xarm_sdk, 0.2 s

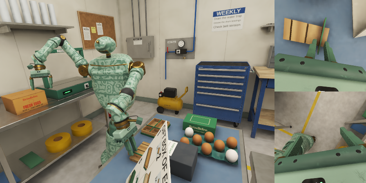R 436 -364 246, 29 15 -94, 43 -90 -1, 110. L 672 377 41, 7 31 -95, 97 -25 -1, 22. Base. Camera 1186 586 501, -90 -30 -31, -30 95 -6
right.set_servo_cartesian([436.0, -364.2, 246.4, -179.3, -19.3, 25.1])
right.set_gripper_position(850)
left.set_servo_cartesian([672.0, 376.6, 41.4, -179.5, -18.8, 75.3])
left.set_gripper_position(170)
base.move(0.0, 0.0, 0.0)

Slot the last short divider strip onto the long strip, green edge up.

left.set_servo_cartesian([672.5, 376.5, 32.8, -179.7, -18.9, 75.3])
base.move(0.1, -0.1, 0.0)
